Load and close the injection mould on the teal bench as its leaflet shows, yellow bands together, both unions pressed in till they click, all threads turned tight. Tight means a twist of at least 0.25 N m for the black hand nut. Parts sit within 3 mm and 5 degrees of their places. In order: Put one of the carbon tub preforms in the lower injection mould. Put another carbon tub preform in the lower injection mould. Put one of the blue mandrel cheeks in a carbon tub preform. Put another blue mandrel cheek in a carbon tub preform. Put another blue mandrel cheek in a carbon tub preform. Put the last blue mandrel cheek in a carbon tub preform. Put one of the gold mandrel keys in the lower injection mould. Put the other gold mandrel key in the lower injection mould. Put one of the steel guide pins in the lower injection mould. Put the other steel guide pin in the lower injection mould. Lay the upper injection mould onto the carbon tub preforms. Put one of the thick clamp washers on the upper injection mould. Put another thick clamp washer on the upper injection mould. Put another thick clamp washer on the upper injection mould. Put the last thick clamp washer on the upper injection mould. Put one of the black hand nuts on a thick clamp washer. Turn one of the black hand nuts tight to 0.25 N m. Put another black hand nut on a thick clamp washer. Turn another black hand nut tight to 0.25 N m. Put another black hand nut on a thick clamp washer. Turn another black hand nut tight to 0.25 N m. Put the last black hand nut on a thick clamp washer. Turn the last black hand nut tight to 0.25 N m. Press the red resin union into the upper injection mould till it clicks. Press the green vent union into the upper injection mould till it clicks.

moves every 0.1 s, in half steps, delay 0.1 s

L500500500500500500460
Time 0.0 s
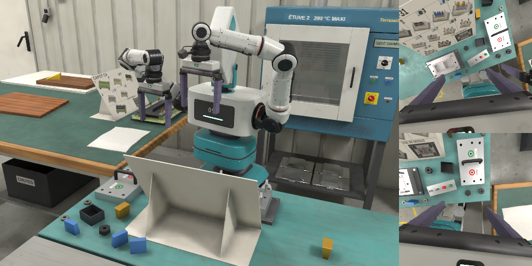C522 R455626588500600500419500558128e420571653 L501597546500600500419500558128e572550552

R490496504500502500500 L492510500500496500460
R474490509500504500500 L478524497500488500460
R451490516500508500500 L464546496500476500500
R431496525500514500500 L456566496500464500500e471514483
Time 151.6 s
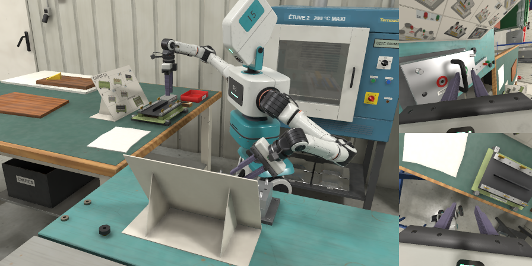C522 R459630721500600500515500599057e512583770 L534655528433568529437427525034e635638548

L522480491
L531470487
L531470487
L520478491
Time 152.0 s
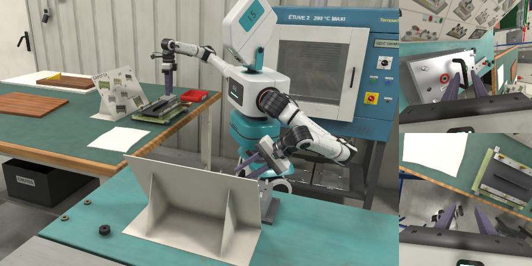C522 R459630721500600500515500599057e512583770 L538651526433568529436427525034e636637548

L508490496
L502498498
hold
hold
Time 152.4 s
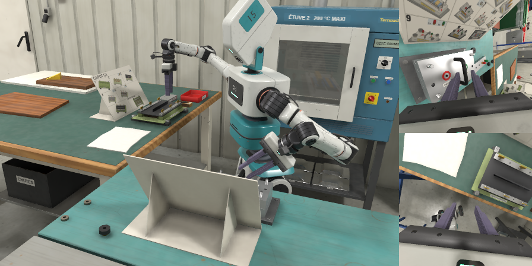C522 R459630721500600500515500599057e512583770 L540649525433569529436427525034e637636548

hold
hold
L500502498
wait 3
L500486500500500498507e494500490
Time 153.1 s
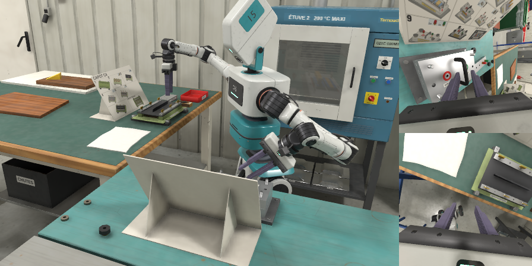C522 R459630721500600500515500599057e512583770 L541649525433569529436427525034e637636548

L498470502498500496500
L494454510496500492500
L487448525495500486500
L471468551491500478500
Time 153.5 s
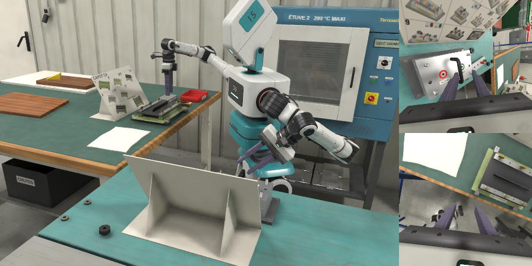C522 R459630721500600500515500599057e512583770 L540641526437572528433431526041e635634544

L457496570487500469500e465448440
L452522578486500465500e447442431
L454540578484498463500e428432424
L458548578484498461500
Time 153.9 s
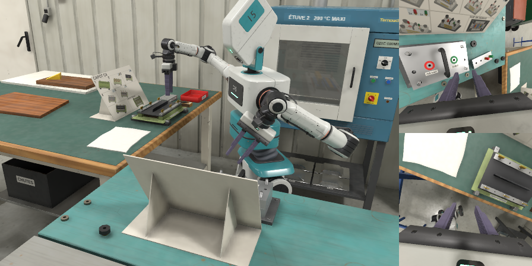C522 R459630721500600500515500599057e512583770 L531642541456588519418452532041e628622532

L458550576486498461500
L458554572486498461500
L461558570486498465500
L467560560487498471500
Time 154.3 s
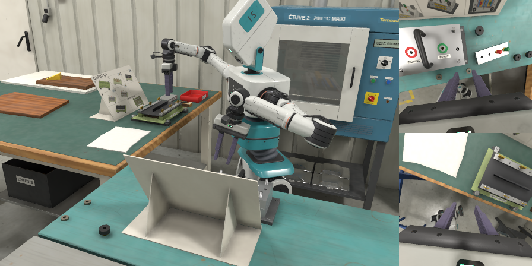C522 R459630721500600501515499599057e512583770 L522654558484598507408483535041e599606515

L474560549491500478500
L485550529495500486500e420492504
L493538514498500492500e462496504
L498520504
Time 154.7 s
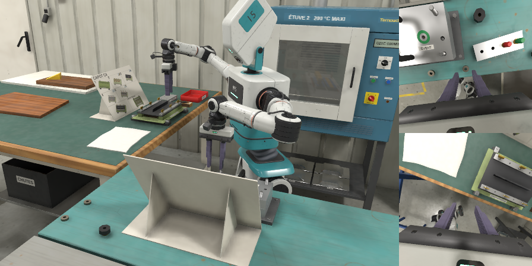C522 R458630721500600500515500599057e512583770 L517666567500600500407500536041e571601513

L498506500
hold
hold
L500516500
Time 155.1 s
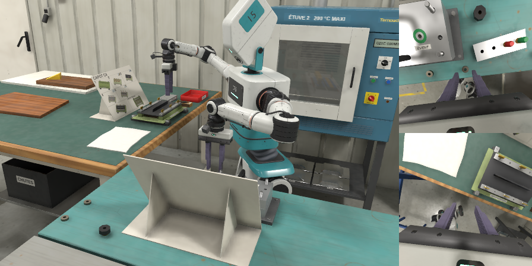C522 R459630721500600500515500599057e512583770 L517667567500600501407500535041e569601513

L500532498
L500540498498498500500
L500540500
L500540500
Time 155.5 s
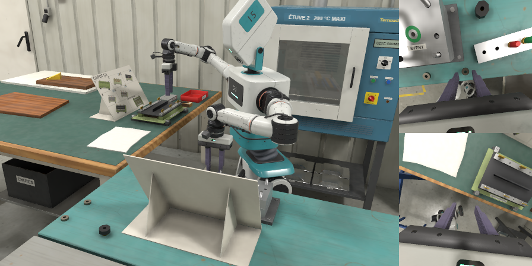C522 R459630721500600500515500599057e512583770 L517674566500600500406500535041e569603513

L500536500
L500530500
L500522500
hold
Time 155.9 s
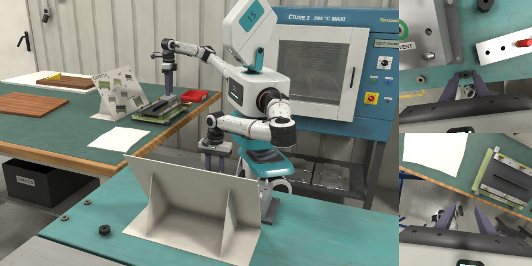C522 R459630721500600500515500599057e512583770 L517682566500600500406500535041e568605513

L498502500
hold
L500500500
L500500500500500500475
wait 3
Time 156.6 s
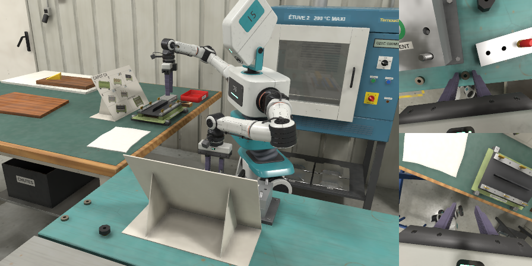C522 R459630721500600500515500599057e512583770 L517682566500600500406500535041e568605513

hold
hold
L500498500
L500486500
L500472500
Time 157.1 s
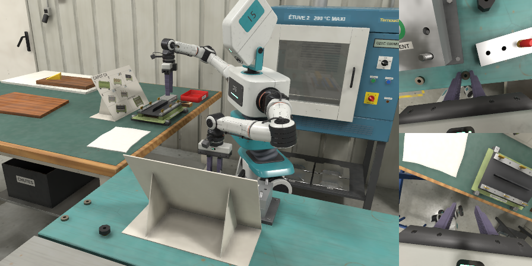C522 R459630721500600500515500599057e512583770 L517682566500600500406500535026e568605513

L502456498500502500500
L502442492
L503426482
L507418472500502500500
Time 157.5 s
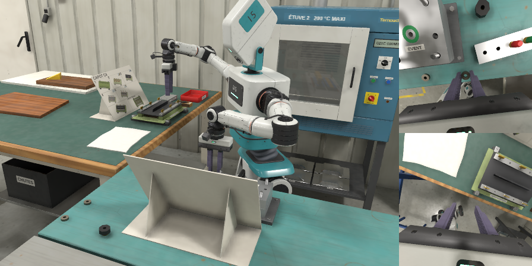C522 R459630721500600500515500599057e512583770 L517673566500600500407500536026e570603513

L512424453
L515436437
L518456429500502498500
L515474433
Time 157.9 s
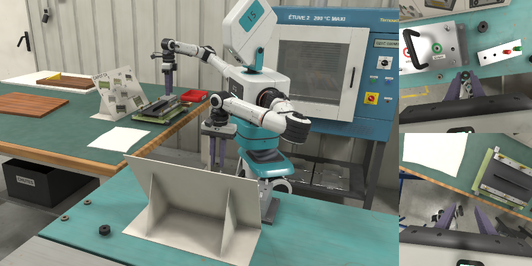C522 R459630721500600500515500599057e512583770 L519657556499600500407499537026e580601512

L510494450
L507508470
L503510488
L500504498
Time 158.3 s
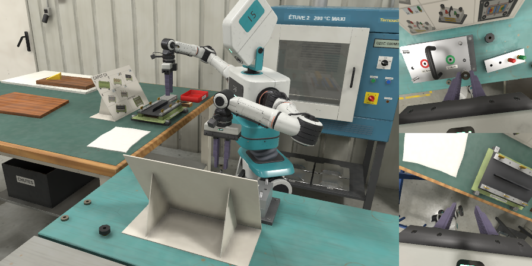C522 R459630721500600500515500599057e512583770 L522654545500600500407500537026e588603513

hold
hold
L500504500
L500510500
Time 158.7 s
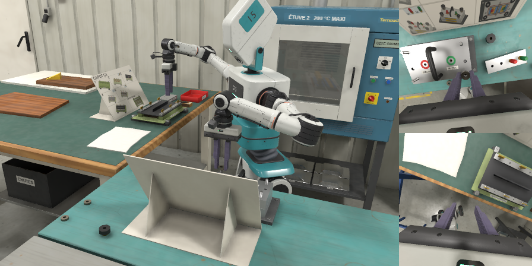C522 R459630721500600500515500599057e512583770 L522655545500600500407500537026e588603513

L500520500
L500526500
L500526500
L500522500
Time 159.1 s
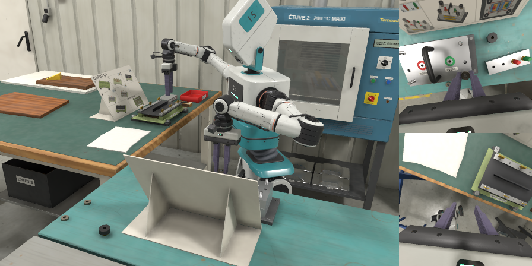C522 R459630721500600500515500599057e512583770 L522659545500600500407500537026e588603513

L500514500
hold
hold
hold
L500502500498500500515
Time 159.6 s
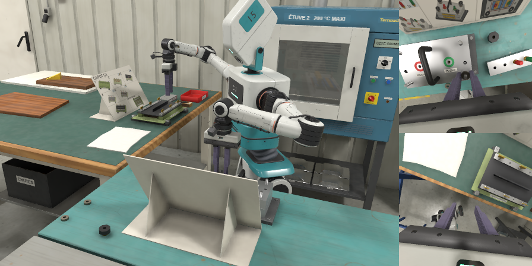C522 R459630721500600500515500599057e512583770 L522662545500600500407500537026e589604513

hold
hold
hold
hold
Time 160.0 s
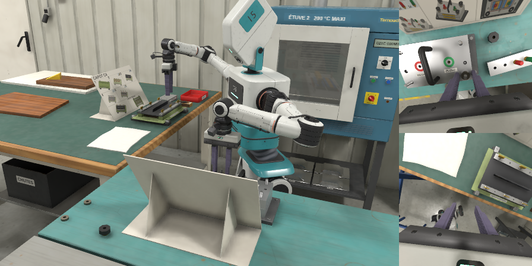C522 R459630721500600500515500599057e512583770 L522662545500600499407501537041e589604513

hold
L500492500
L500478500
L497468514500504500500
L492464538500508500500
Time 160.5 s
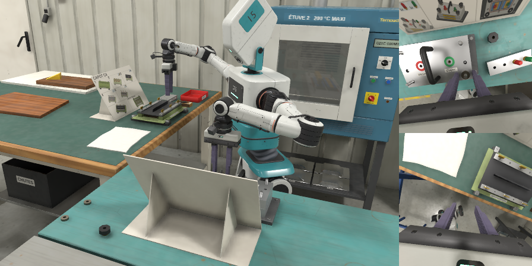C522 R459630721500600500515500599057e512583770 L522660545500600499407500537041e588604513

L487466561500512500500e448476499
L484470583500516500500
L481476595500520500500
L481482599502522498500
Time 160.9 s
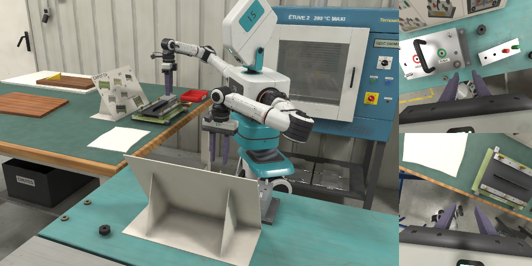C522 R459630721500600501515500599057e512583770 L519652557500600499411500545041e577599512

L481484601502524498500
L481484601502526500500
L481484601502528500500e402462539
L479486601504528500500
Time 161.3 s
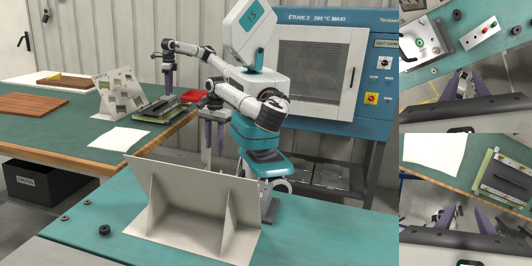C522 R459630721500600501515499599057e512583770 L515648579500600499421501561041e555592517

L479486601502526500500
L479484601502526500500
L481484601502526500500e418470574
L481486601502524500500e428470577
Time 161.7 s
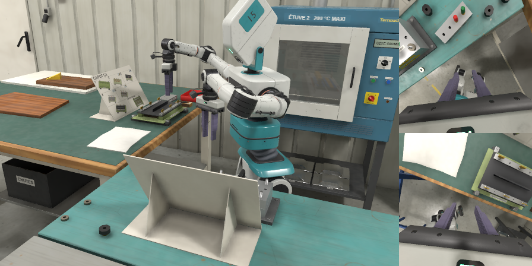C522 R459630721500600501515499599057e512583770 L511645601500600499435501576041e533585531

L481488597502520502500
L483492591502516502500
L486500573502512500500
L490506550502508500500
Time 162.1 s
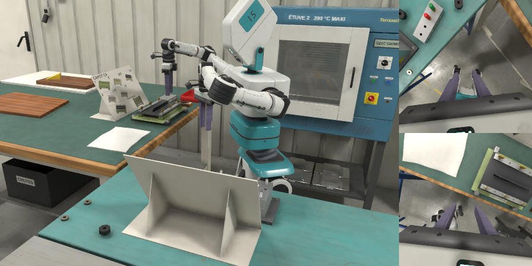C522 R459630721500600501515499599057e512583770 L507642622500600499447501585041e518579549

L493508526
L498506510
L500502502502500500500
hold
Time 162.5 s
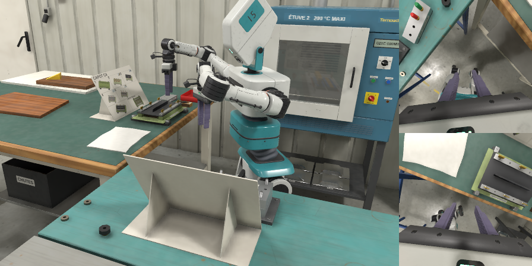C522 R459630721500600500515500599057e512583770 L506644630500600499450501587041e514579556

hold
B502500503
B508500512
B515500526
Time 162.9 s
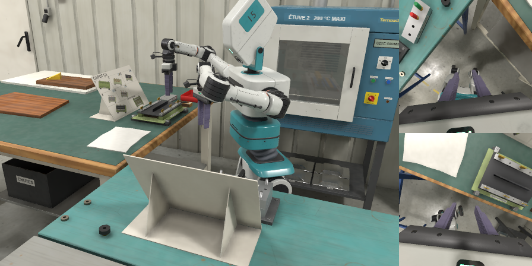C522 R458630721500600500514500599057e511583770 L506644630500600500450500587041e515580555

B523501539
R496500496 B530501551
B535502560
L500500498 B539502567
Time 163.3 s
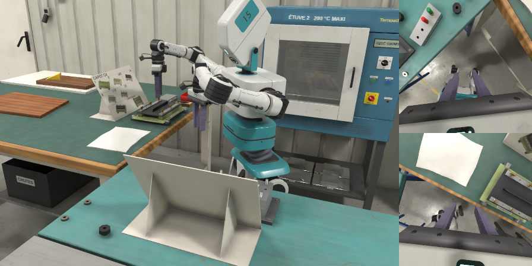C522 R442630705500600500503500600057e490583759 L500644619500600500441500581041e517580546

B541503572
R500500498 L500500498 B542503574
R500500498 B542503573
B541503570
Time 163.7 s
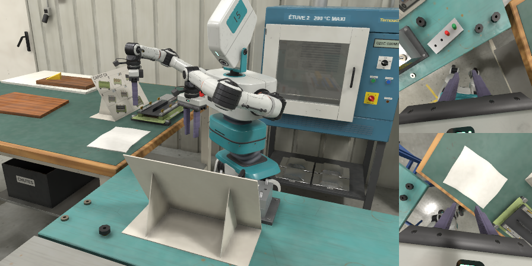C522 R417630669500600500482500598057e452583732 L492644597500600500425500566041e524580529

B537502565
B532502556
B526501546
B519501534
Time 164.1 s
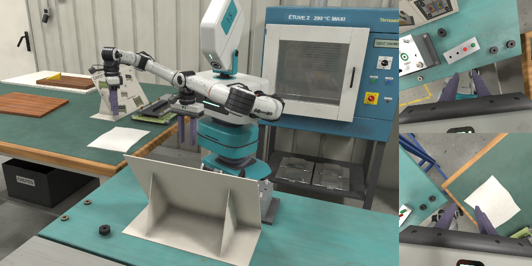C522 R401630631500600501463499593057e423582700 L488644576500600500414500550041e534580516

R502500504 B512500521
B505500509
B500500507
R500498504 B499500514
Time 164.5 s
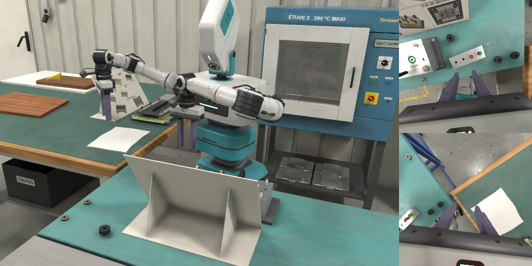C522 R398630617500600501456499590057e414583687 L488644568500600500410500544041e538580511

L500500500 B500500526
R500500496 B501500537
B500500547
R500500498 B500500555
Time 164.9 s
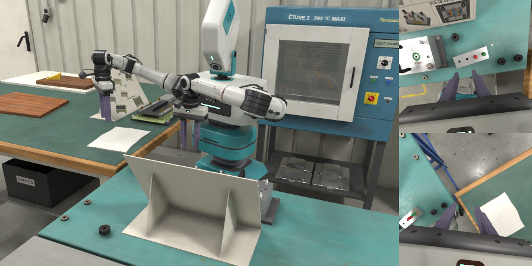C522 R399630608500600500450500587057e410583679 L493644565500600500407500537041e546580512

L502500500 B500500562
R500500498 B500500568
B500500573
B500500576
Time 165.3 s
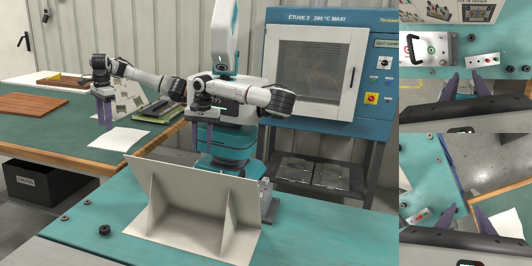C522 R405630582500600500435500576057e403583655 L505644558500600500402500519041e567580516

R502500500 B500500578
B500500579
B500500578
R500500500 B500500575
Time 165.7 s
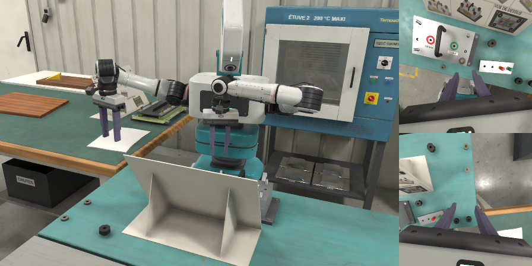C522 R419630553500600500419500558057e400583622 L522644553500600500400500496041e592580527

B500500571
B500500566
B500500560
B500500552
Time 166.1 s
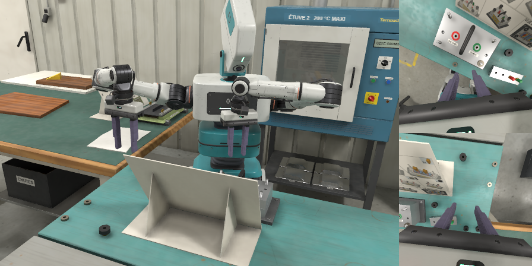C522 R438630529499600500408499539057e404583593 L538644552500600500403500474041e613580541

R498500502 B500500543
B500500534
B500500524
B500500513
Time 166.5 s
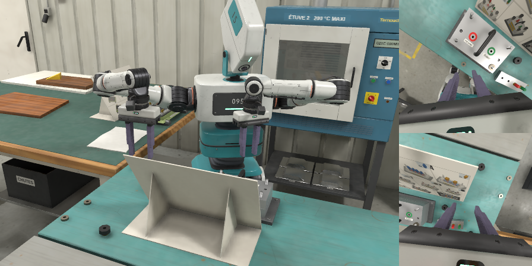C522 R452630517499600500404499526057e410583576 L549644553500600500408500461041e624580553

R498500502 L498500500
hold
hold
hold
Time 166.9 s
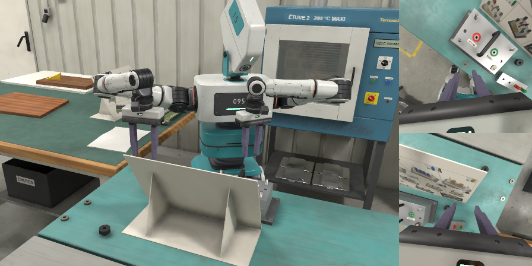C522 R454630515500600500403500524057e411583573 L550644553500600500409500459041e625580555

hold
L500518500
L500538500
L500558500
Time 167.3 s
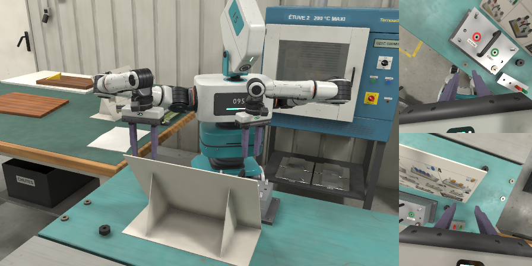C522 R454630515500600500403500524057e411583573 L550647553500600500409500459041e625580554

L500572500
L500582500
L500586500
L500580502500498500500
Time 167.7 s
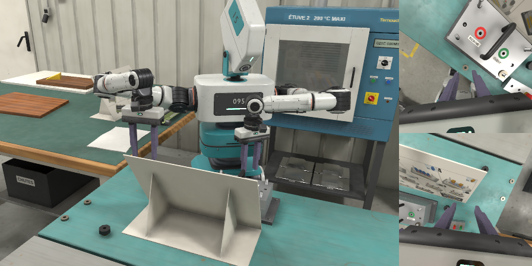C522 R454630515500600500403500524057e411583573 L550663553500600500409500459041e625588552

L500568502e494528494
L500550500e496520496
L500532500
L500516500
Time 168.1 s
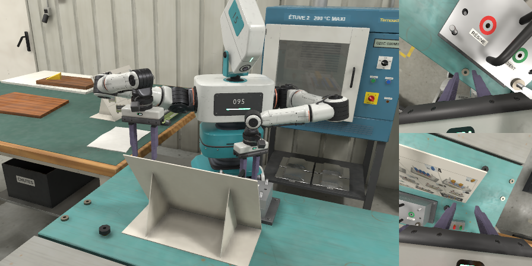C522 R454630515500600500403500524057e411583573 L550676553500600500409500458041e624596550

hold
hold
hold
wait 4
L500512502
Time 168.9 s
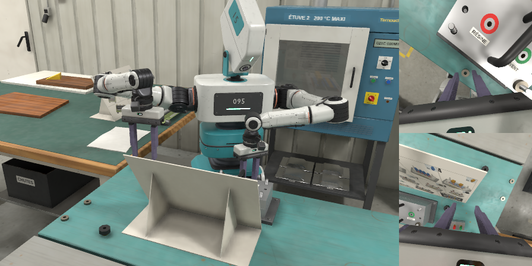C522 R454630515500600500403500524057e411583573 L550677553500600500409500458041e624597550

L500522500
L500524500
L502518500
L502510500
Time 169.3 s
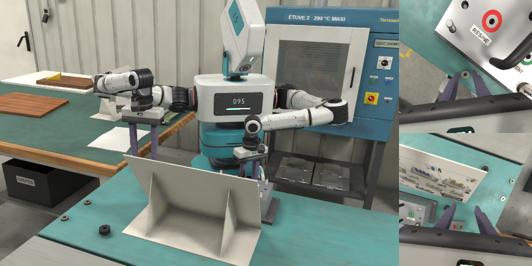C522 R454630515500600500403500524057e411583573 L550681553500600500409500458041e624599550

hold
hold
hold
L500500500500500500475
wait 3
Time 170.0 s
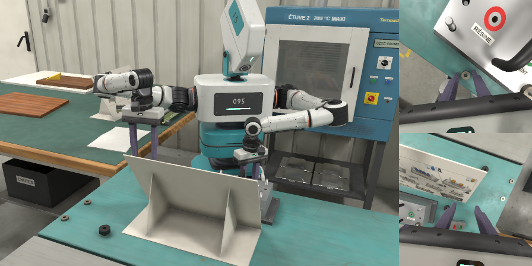C522 R454630515500600500403500524057e411583573 L550682553500600500409500458041e624600550

hold
hold
L498492500
L498478500
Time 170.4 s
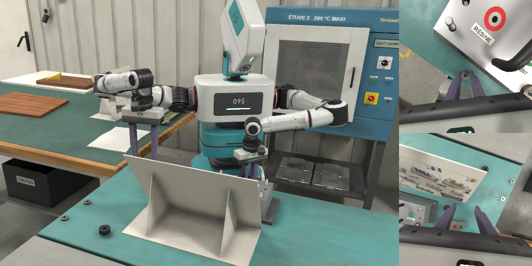C522 R454630515500600500403500524057e411583573 L550682553500600500409500458025e624600550

L500458498
L504440496500502500500
L509424486
L513412473
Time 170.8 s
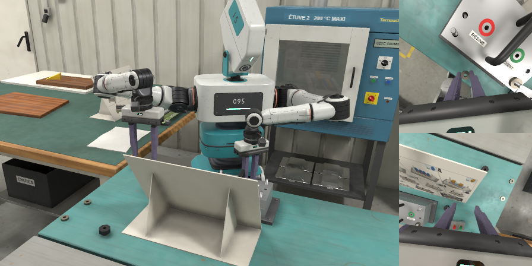C522 R454630515500600500403500524057e411583573 L551672553500600500409500459025e625595551

L522416455500502498500
L533432436
L540454424500502500500
L540474420e519494511
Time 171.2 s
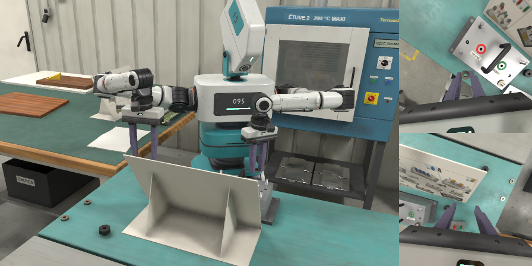C522 R454630515500600500403500524057e411583573 L556655541500600500408500460025e629588554

L533492434
L522508457
L509514476
L502508490
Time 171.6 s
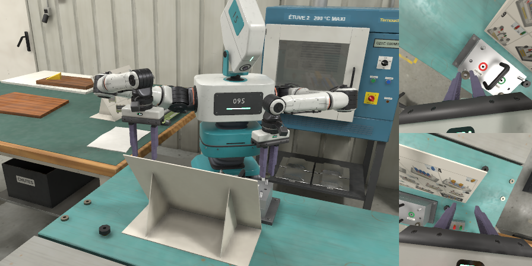C522 R454630515500600500403500524057e411583573 L563654529500600500408500461025e633588556

hold
hold
hold
L502504502
L502510502
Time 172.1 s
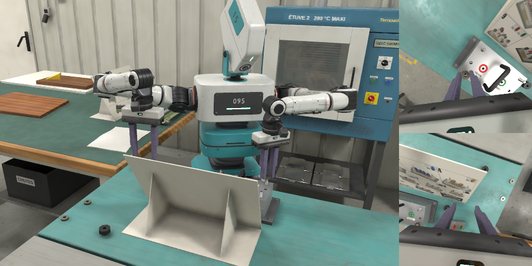C522 R454630515500600500403500524057e411583573 L563655529500600500408500461025e633589555

L500520500
L500526500
L500526500
L500522500
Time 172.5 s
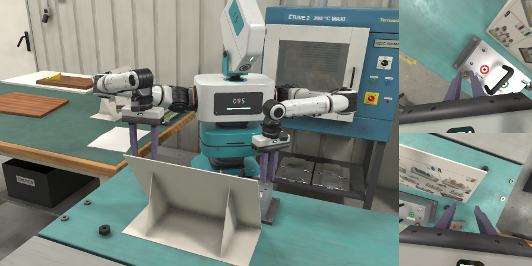C522 R454630515500600500403500524057e411583573 L563659529500600500408500461025e633591555

L500514500
hold
hold
R500500500500500500484 L500502500500500500511
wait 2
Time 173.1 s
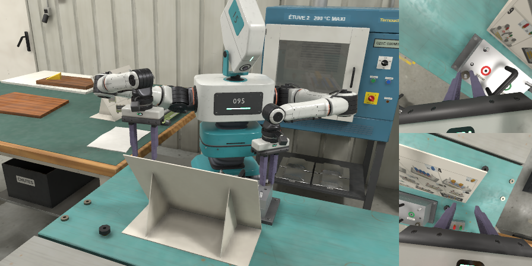C522 R454630515500600500403500524057e411583573 L563662529500600500408500461025e633592555

hold
hold
L500500500
R490504502500502500500 L500490500
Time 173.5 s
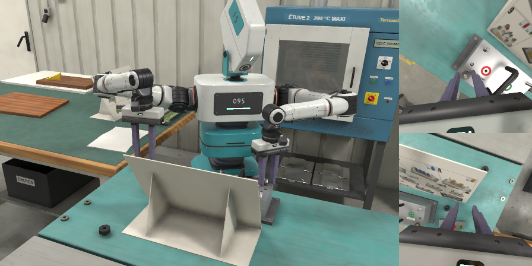C522 R454630515500600500403500524041e411583573 L563662529500600500408500461036e633592555

R472510505500504500500 L502476500
R451524510500510500500 L514466507
R435544513500516500500 L535464516
R425556514500522500500 L561468525
